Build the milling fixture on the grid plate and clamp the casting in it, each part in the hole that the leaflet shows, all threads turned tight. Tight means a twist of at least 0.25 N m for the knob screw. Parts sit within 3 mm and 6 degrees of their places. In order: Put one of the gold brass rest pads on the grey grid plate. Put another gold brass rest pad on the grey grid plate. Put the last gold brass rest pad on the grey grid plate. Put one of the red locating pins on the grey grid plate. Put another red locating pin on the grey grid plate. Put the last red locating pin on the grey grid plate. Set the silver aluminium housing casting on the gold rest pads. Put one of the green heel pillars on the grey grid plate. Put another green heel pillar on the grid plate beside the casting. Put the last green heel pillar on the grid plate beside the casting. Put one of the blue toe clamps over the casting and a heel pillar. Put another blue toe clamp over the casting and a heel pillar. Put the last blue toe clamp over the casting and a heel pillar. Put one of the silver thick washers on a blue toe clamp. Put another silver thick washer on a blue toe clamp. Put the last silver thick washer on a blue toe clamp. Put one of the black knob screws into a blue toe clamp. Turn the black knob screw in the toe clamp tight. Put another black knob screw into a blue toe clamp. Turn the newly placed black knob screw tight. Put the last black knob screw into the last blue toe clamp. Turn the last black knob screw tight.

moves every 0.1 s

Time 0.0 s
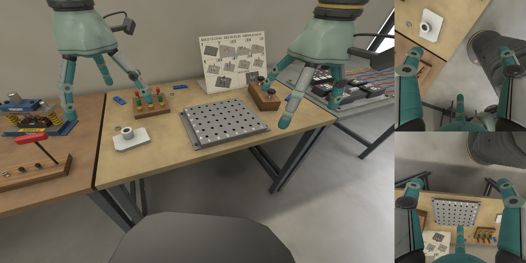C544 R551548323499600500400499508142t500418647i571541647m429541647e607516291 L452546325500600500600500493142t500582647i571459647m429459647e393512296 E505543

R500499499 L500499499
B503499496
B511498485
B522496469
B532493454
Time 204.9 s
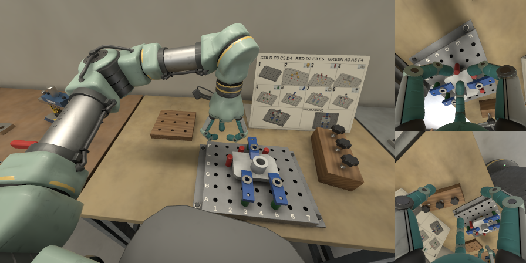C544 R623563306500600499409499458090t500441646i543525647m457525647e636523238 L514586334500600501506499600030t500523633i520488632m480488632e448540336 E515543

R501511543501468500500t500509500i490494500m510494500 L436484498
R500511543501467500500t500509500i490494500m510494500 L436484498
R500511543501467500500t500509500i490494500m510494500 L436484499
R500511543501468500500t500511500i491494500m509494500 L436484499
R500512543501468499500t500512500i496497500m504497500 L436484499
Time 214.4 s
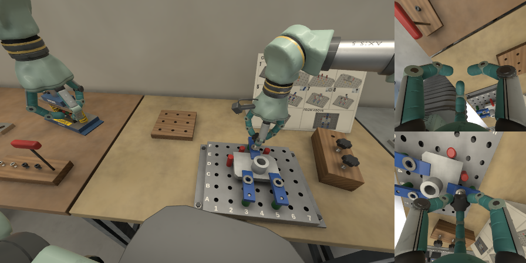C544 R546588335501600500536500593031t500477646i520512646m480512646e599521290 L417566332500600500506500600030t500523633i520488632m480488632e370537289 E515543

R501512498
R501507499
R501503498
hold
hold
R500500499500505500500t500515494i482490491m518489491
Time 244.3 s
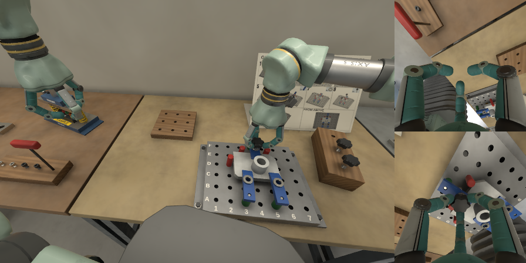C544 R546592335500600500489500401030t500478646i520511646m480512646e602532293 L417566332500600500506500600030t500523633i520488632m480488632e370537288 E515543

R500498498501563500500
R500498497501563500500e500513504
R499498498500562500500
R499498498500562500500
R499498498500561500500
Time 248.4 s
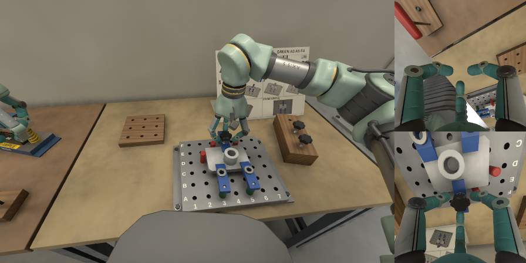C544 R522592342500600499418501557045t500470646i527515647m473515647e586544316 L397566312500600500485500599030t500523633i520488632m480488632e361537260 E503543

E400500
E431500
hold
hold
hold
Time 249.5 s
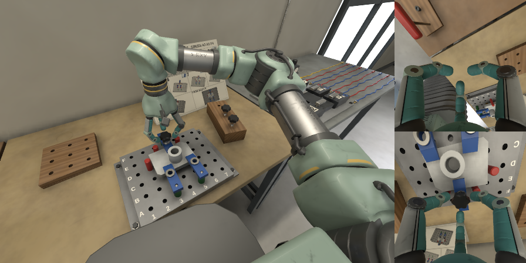C544 R473589341501600500401501517045t500470646i527515647m473515647e542542344 L372566261500600500445500583030t500523633i520488632m480488632e360537199 E478543

R514479505500491500500
R520483508500479500500
R524488509500468500500
R526493510500459500500
R526495510500456500500
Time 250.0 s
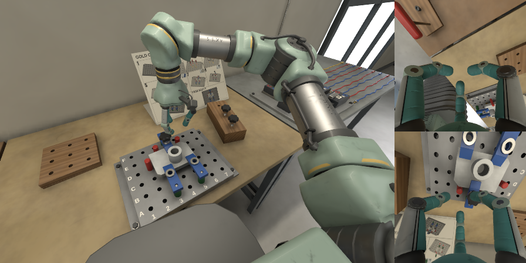C544 R483583346501600500404501473045t500470646i527515647m473515647e551535342 L372566261500600500445500583030t500523633i520488632m480488632e360537199 E478543

R525496511499454500500
R525497511499454500500
R526498511499453500500
R526499510500453500500
R526500510500453500500
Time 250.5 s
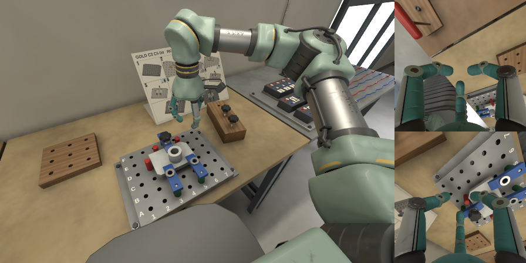C544 R494583351500600500448500415045t500470646i527515647m473515647e562531340 L371566261500600500445500583030t500523633i520488632m480488632e360537199 E478543

R525500510500454500500
R526500511500454500500
R525500511500453501500
R526501510499453500500
R526500510500453500500
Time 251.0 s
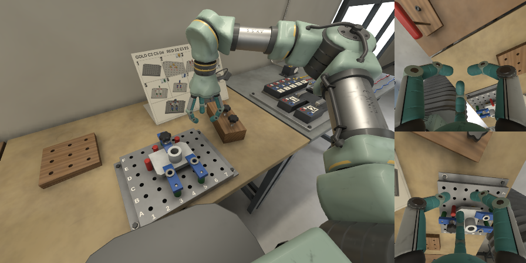C544 R505583356500600500520500402045t500470646i527515647m473515647e572529338 L371566261500600500445500583030t500523633i520488632m480488632e360537199 E478543

R526500510500454500500
R525500510500454500500
R526500511500454500500
R525500511500453500500
R526500510500453500500
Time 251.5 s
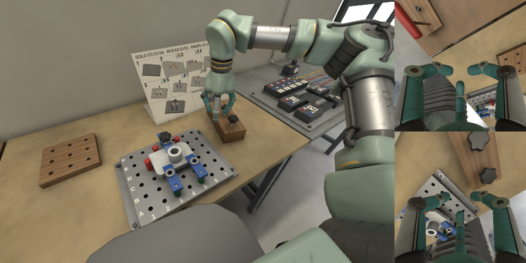C544 R517584362500600500581500442045t500470646i527515647m473515647e581528334 L371566261500600500445500583030t500523633i520488632m480488632e360537199 E478543

R525501510500453500500
R525501510500453500500
R525501510500454500500
R525502510500458500500
R525504510500464500500
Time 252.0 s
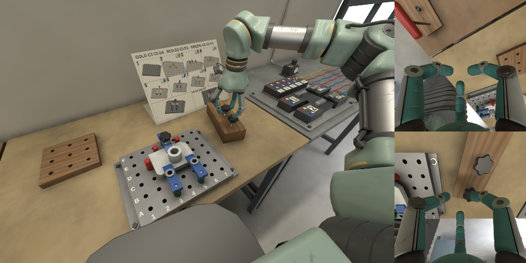C544 R528585367500600500600500509045t500470646i527515647m473515647e588527331 L371566261500600500445500583030t500523633i520488632m480488632e360537199 E478543

R521506508500475500500
R516507506500486500500
R508505503
hold
R501500500
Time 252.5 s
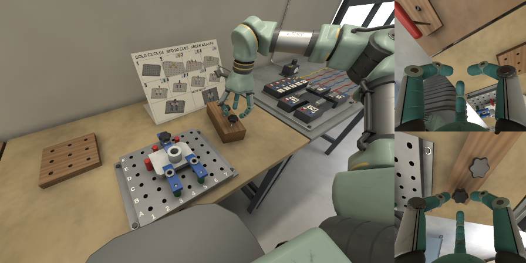C544 R533588369500600500596500527045t500470646i527515647m473515647e591529330 L371566261500600500445500583030t500523633i520488632m480488632e360537199 E478543

hold
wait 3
R501507499
R501514499500499500500
R502518499
R501516499t500503501i496498500m504498500
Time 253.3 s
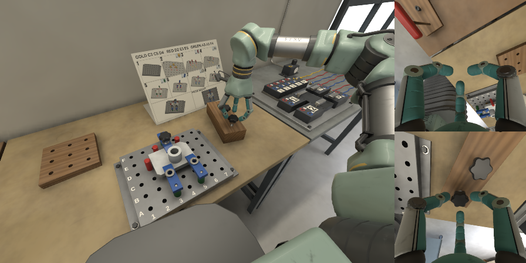C544 R533592370500600500596500527045t500470646i527515647m473515647e592531330 L371566261500600500445500583030t500523633i520488632m480488632e360537199 E478543

R501511498t500510501i491495500m509495500
Rt500503499i495498498m505497498
R501500499t500503500i498499500m502499500
Rt500504499i496498499m504498499
Rt500510497i490494496m511494496
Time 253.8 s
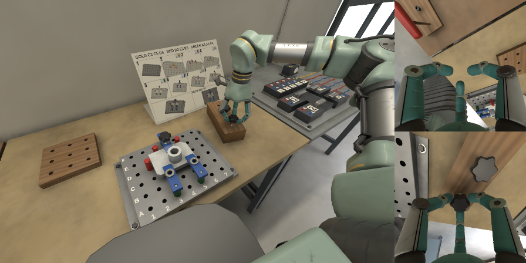C544 R533595369500600500596500527034t500475647i522512646m478513647e592533330 L371566261500600500445500583030t500523633i520488632m480488632e360537199 E478543

Rt500514494i484491492m517490492
Rt500514494i483491492m517490491
hold
R500493499
R500487499m516490492
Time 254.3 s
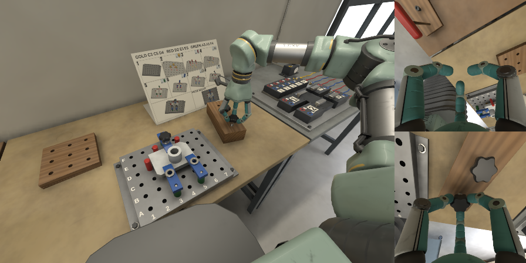C544 R533595369500600500596500527031t500477646i520512646m480512646e592532330 L371566261500600500445500583030t500523633i520488632m480488632e360537199 E478543

R500477499
R501469499
R500459498500499500500
R498454496500496500500
R494455490500485500500
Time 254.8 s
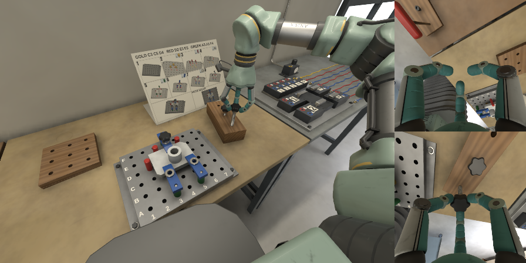C544 R533580369500600500596500529031t500477646i520512646m480512646e591525328 L371566261500600500445500583030t500523633i520488632m480488632e360537198 E478543

R489461484500473500500
R484470477500463500500
R480477472500458500500
R477485468500456500500
R476491467500456500500
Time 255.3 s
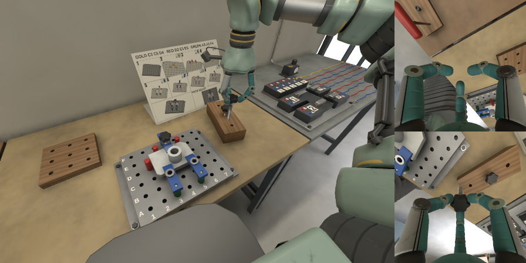C544 R525567359500600500565500576031t500477646i520512646m480512646e587516326 L371566261500600500445500583030t500523633i520488632m480488632e360537199 E478543

R475496466499456500500
R476499465499457500500
R476501465499457500500
R476503465500457500500
R476503466500456500500
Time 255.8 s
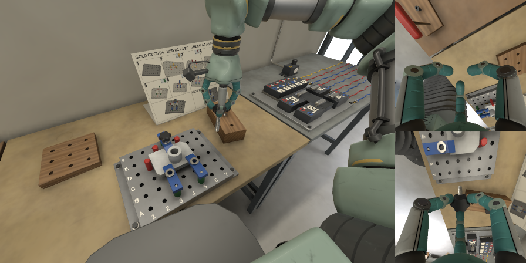C544 R513567343500600500501500600031t500477646i520512646m480512646e582513327 L371566261500600500445500583030t500523633i520488632m480488632e360537199 E478543

R475504466499456500500
R475504466499456500500
R476505466499457500500
R477506467499461501500
R479509469499467501500e476498506
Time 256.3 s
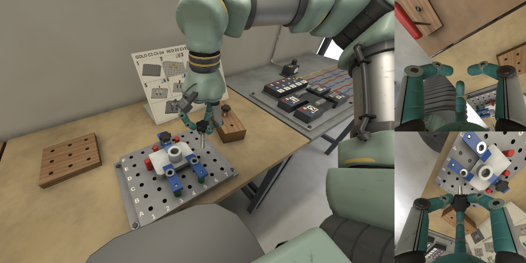C544 R502570327501600500436500577031t500477646i520512646m480512646e572511330 L371566261500600500445500583030t500523633i520488632m480488632e360537199 E478543

R485511477500479501500
R492511487
R498507495500498500500
R501503499
hold
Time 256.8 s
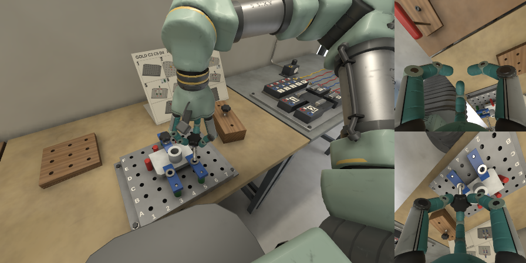C544 R497575321500600500423500563031t500477646i520512646m480512646e566511331 L371566261500600500445500583030t500523633i520488632m480488632e360537199 E478543

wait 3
R501499499
hold
hold
Rm517491492
hold
hold
R501502499
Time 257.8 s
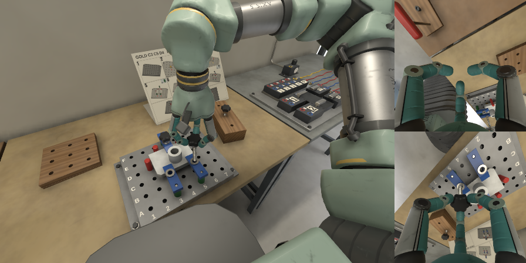C544 R497575321500600500423500564031t500477646i520512646m480512646e566512332 L371566261500600500445500583030t500523633i520488632m480488632e360537199 E478543

R500505499
R500508499500500501500
R501510499
R502514499
R502517499
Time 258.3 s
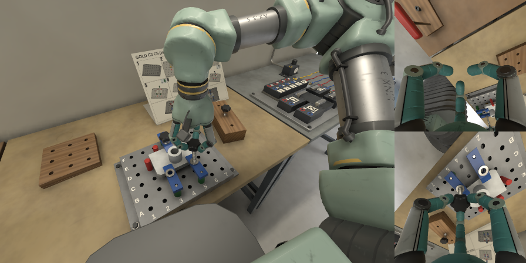C544 R497580321500600500423500564031t500477646i520512646m480512646e566514333 L371566261500600500445500583030t500523633i520488632m480488632e360537199 E478543

R501519499
R501520499
R501518499
R501516500
R501511499
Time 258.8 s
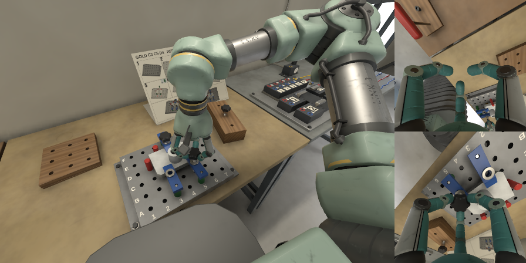C544 R497589321500600500423500564031t500477646i520512646m480512646e565519336 L371566261500600500445500583030t500523633i520488632m480488632e360537199 E478543

R501508499
hold
hold
R501499499
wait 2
R501499499500506500500t500518492i480488489m522487488
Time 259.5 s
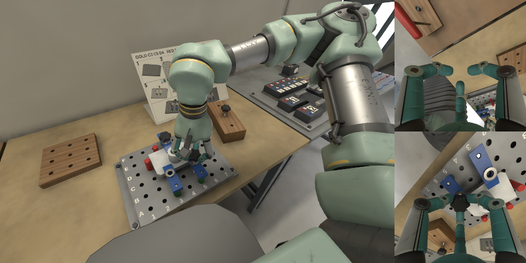C544 R497591321499600500423499564031t500477646i520511646m479512646e565521336 L371566261500600500445500583030t500523633i520488632m480488632e360537199 E478543

R501499499500512500500t500519492i478487488m524487487
R501499499500518500500
R501499499500524500500
R501499499500537500500
R501499499500549500500t500517492i479488489m522487488
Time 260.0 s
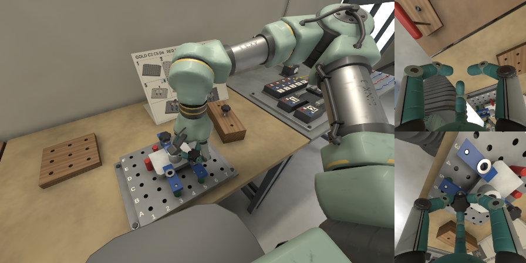C544 R497591321500600500448500585030t500478646i520511646m480513646e565522337 L371566261500600500445500583030t500523633i520488632m480488632e360537199 E478543

R501499499500557500500
R501499499500559500500i480489490m521487489
R501499499500560500500
R501499499500560500500e499504502
R501499499500560500500
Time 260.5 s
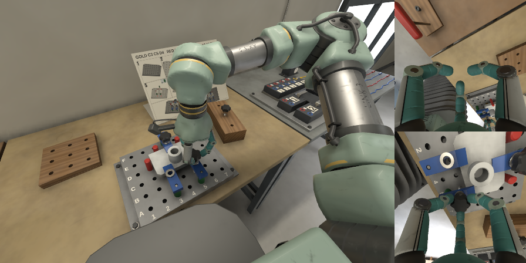C544 R497591321500600500538500593030t500478646i520512646m480513646e564525338 L371566261500600500445500583030t500523633i520488632m480488632e360537199 E478543

R501499499501560500500t500516493m520487489
R501499499501560500500
R501499499500560500500
R501499499500561500500
R502499499500561500500
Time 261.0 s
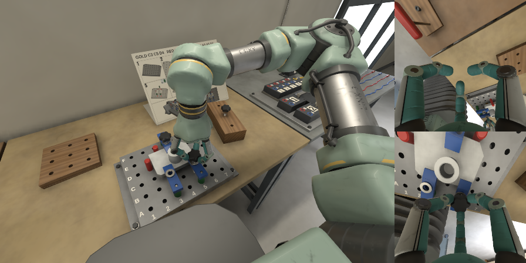C544 R497591321500600500598500522030t500478646i520512646m480513646e564527339 L371566261500600500445500583030t500523633i520488632m480488632e360537198 E478543

R501499498500560500500
R501499498500560501500
R501499498501560501500
R501499498501560500500t500515493i480490490m519487490
R501499498500560500500
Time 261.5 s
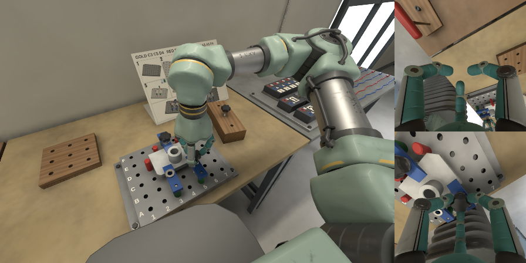C544 R497591321500600500580500439030t500477646i521511646m480512646e564532340 L371566261500600500445500583030t500523633i520488632m480488632e360537198 E478543

R501499499500560500500i480491490m518488490
R501499499500560501500
R501499499500560500500t500516493
R501499499500560500500
R500499499500560500500e497509502
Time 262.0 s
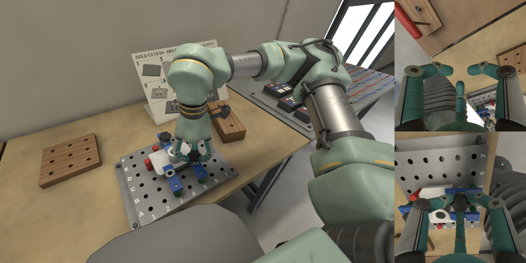C544 R497591321500600500486500401030t500477646i520511646m480512646e564537342 L371566261500600500445500583030t500523633i520488632m480488632e360537198 E478543

R500499499501560500500
R500499499501560501500
R500499499501560501500
R501499499500559501500
R500499499500554500500
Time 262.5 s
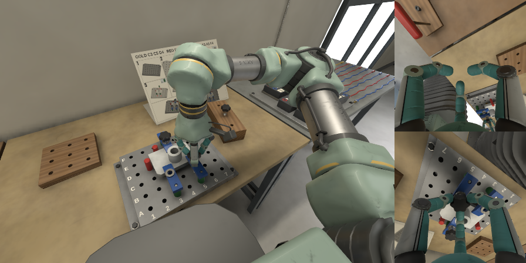C544 R497591321500600500411500455030t500477646i520511646m480512646e563541343 L371566261500600500445500583030t500523633i520488632m480488632e360537199 E478543

R500499499500545500500
R500499499500529500500t500517492i480491490m519488489
hold
hold
hold
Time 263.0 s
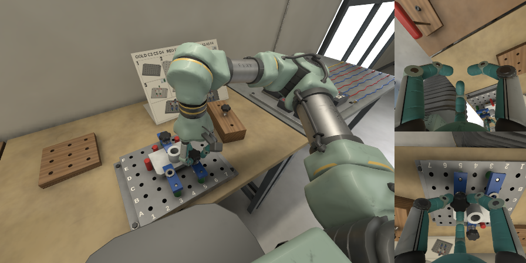C544 R497591321500600500400500496030t500477646i520511646m479511646e562544343 L371566261500600500445500583030t500523633i520488632m480488632e360537199 E478543

R501499499501498500500t500514494i484493493m516491492
R501499499501495500500t500505498i494497498m506497498
R500499499500483500500t500499500i501500500m499500500
R500499499500469500500t500498500i502501500m499501500
R501500500500454500500t500497500i503501500m498502500
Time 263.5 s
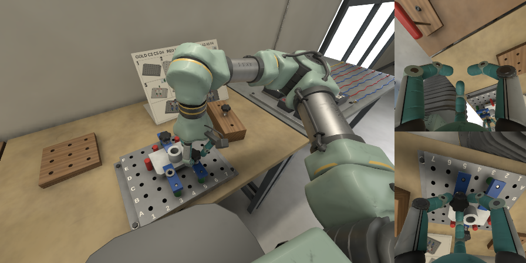C544 R497591321500600500403500477034t500474647i521512646m477511647e562543343 L371566261500600500445500583030t500523633i520488632m480488632e360537199 E478543

R502500500500444500500t500497500i504502500m497503500
R502499500499440500500t500494499i507504500m495505499
R501498499499438500500i507504501m496504500
R501499499500438500500t500497500i504502501m497502500
R501499499500438500500
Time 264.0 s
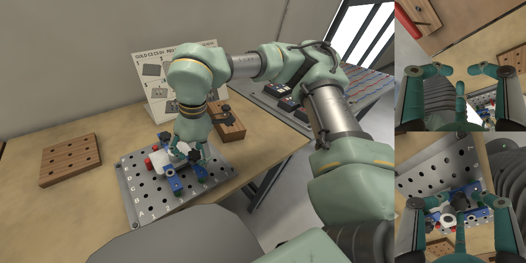C544 R497591321500600500461500408049t500467646i528516647m472516646e563537342 L371566261500600500445500583030t500523633i520488632m480488632e360537199 E478543

R502499499500438500500
R502499499500438500500
R501499500500438500500
R501499500499438500500
R501499500499439500500
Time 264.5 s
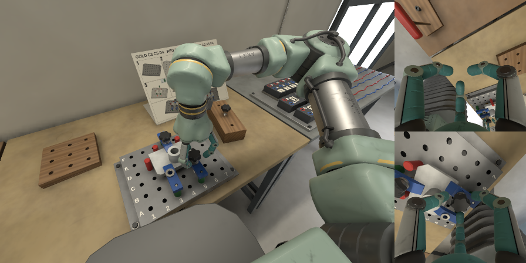C544 R497591321500600500556500417049t500467647i528516647m472516646e564532341 L371566261500600500445500583030t500523633i520488632m480488632e360537199 E478543

R501499499499439500500
R502499499500438500500
R501498499500438500500
R502499499500438500500
R501499499499438501500
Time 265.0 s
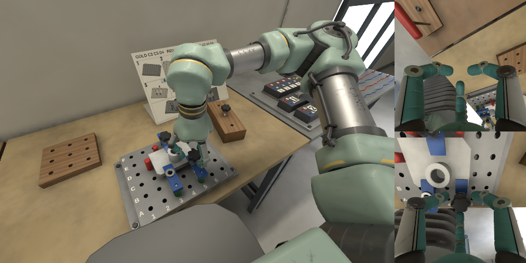C544 R497591321501600500599499512049t500467647i528516647m472516646e564528339 L371566261500600500445500583030t500523633i520488632m480488632e360537199 E478543

R502499499499438500500
R501499500499438500500
R501499500500438500500
R501499500500438501500t500501500i499500500
R502499499500439500500t500504499i494497498m505497499
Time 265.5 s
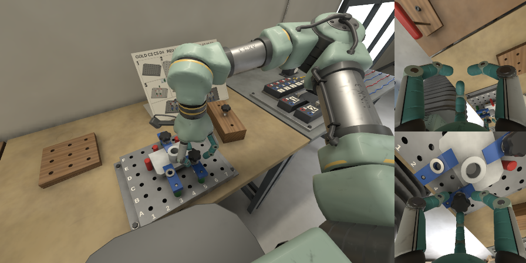C544 R497591321500600500544500590048t500468647i528516647m472516646e564525338 L371566261500600500445500583030t500523633i520488632m480488632e360537199 E478543

R502499499500439500500t500502500i498499500m502499500
R501499499500438500500t500504499i495497499m505497499
R501499500499439500500t500499501i501501501m499501501
R501499500499445500500t500499500
R501499500500454500500t500503501i498498501m502499501e499493498
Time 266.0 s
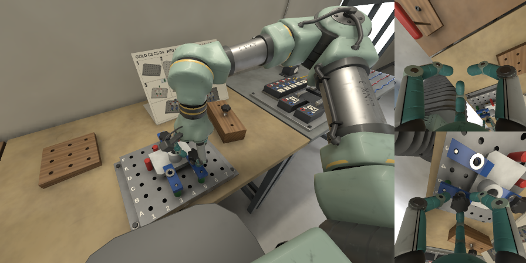C544 R497591321500600500453500588044t500470647i525515647m474515647e564522337 L371566261500600500445500583030t500523633i520488632m480488632e360537199 E478543

R501498499500472500500t500505500i496497500m504498500
Rt500505500i495497500m505497500
R501499499500499500500t500506500i495497500m505497500
R501499499500505500500t500503499i496498498m504497498
R501499499500517500500t500509496i488493494m513493494
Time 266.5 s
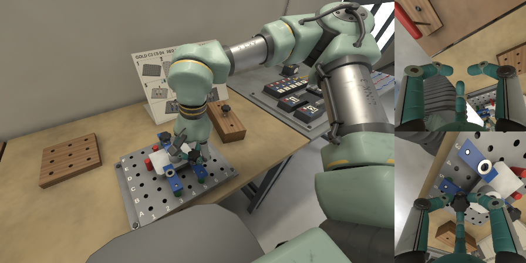C544 R497591321500600500442500581033t500476647i521512647m478513647e564521337 L371566261500600500445500583030t500523633i520488632m480488632e360537199 E478543

R501500499500531500500t500514493i483491490m518490490
R501499499500546500500t500512495i485492492m516490492
R501499499501555501500i484492492
R501498499501560501500t500512494i483491491m517489491
R502498499501562500500t500513494i482491491m517488491
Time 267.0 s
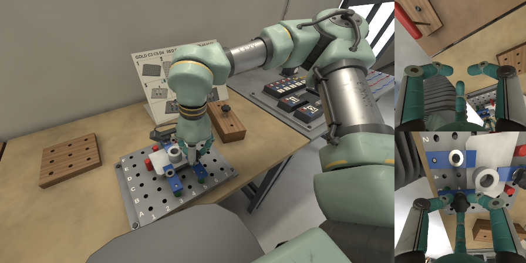C544 R497591321500600500517500599031t500477646i520511646m479513646e564523337 L371566261500600500445500583030t500523633i520488632m480488632e360537199 E478543

R502499499500562500500t500514494i481490490m519487490
R501498499500562500500t500517492i477488487m522485487
R502498499500562501500t500519491i474487485m525484485
R502498499501562500500t500520490i473486484m525483484
R501498499501562500500
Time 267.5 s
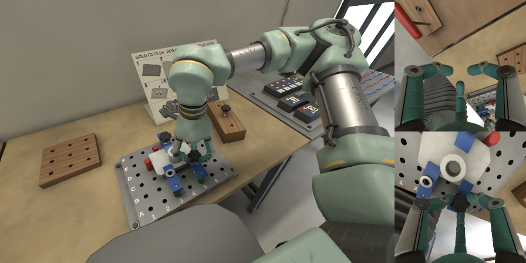C544 R497591321500600500592500540030t500477646i520511646m480513646e565527339 L371566261500600500445500583030t500523633i520488632m480488632e360537198 E478543

R501498498501562500500i473487484
R501498498500562501500e501507502
R501498498500561500500
R501498498500561500500
R501498498501562500500
